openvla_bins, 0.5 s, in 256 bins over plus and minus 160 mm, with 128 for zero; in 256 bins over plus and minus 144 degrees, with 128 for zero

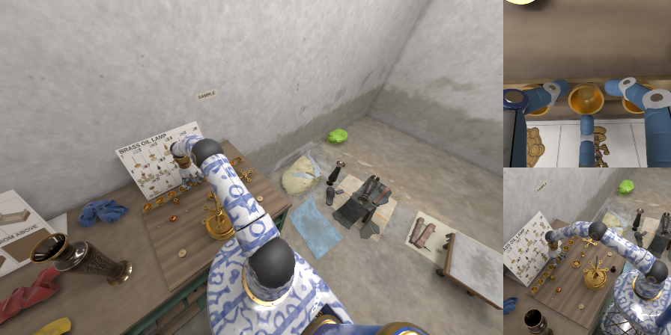R -330 86 964, 0 66 75, -100 7 -6, 48, tips 0 -32 147, 28 16 147, -28 16 146. Base. Camera 826, 0 -66 -75

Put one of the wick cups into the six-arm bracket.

128 128 128 128 128 128 62 128 134 128 123 125 128 133 125 128 128 128 128
